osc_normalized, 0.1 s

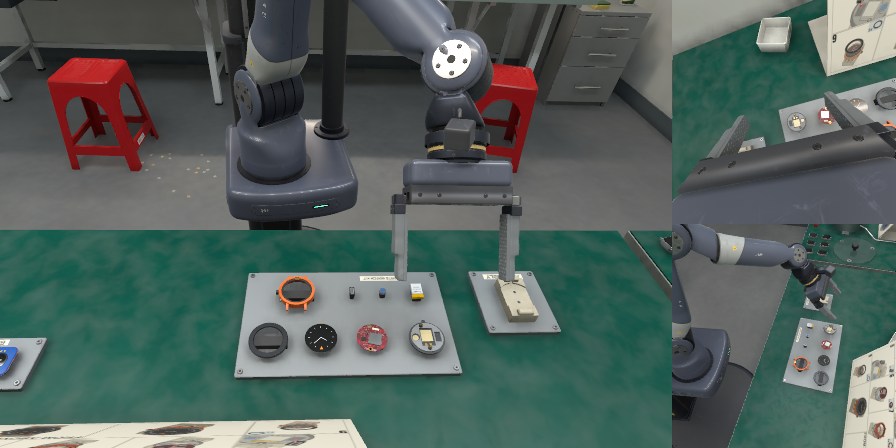R 577 170 153, 66 -11 -75, -16 -99 1, 110. Camera 861 -35 513, -71 16 -68, 19 98 4

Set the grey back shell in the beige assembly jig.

[0.001, -0.002, -0.058, 0.000, 0.000, 0.000, -1.00]
